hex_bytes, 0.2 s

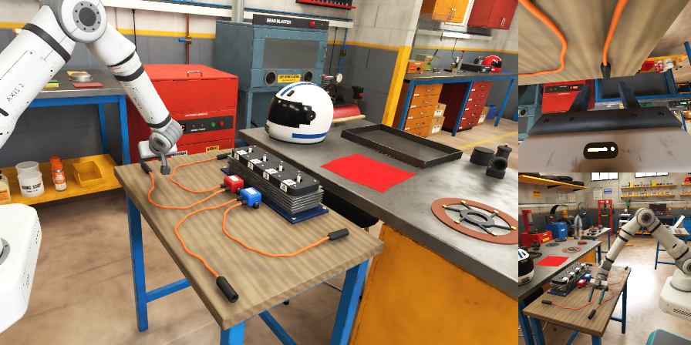R -331 464 1080, -42 65 64, -83 1 -55, 52. Base. Camera 530, 3 41 91, 100 -8 0

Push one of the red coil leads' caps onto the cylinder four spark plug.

84781795F8017E480198A800800800
